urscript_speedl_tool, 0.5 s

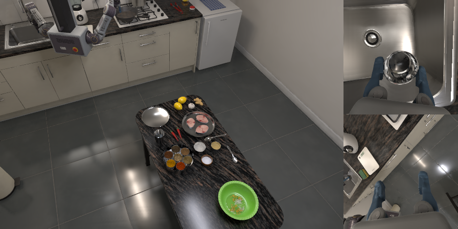R -511 1066 2218, -22 92 32, 95 28 -12, 72. L -1346 1362 2325, 0 94 34, 100 -1 3, 68. Base. Camera 2305, 1 76 66, 100 -1 0

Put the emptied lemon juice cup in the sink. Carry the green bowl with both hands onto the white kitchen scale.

speedl(in_tool([0.000, 0.000, 0.000, 0.00, 0.00, 0.00]), a=5) # right
rq_move(0) # right
speedl(in_tool([-0.052, -0.010, 0.197, 0.01, -0.08, -0.02]), a=5) # left
rq_move(47) # left
set_base([0.000, 0.000, 0.000])
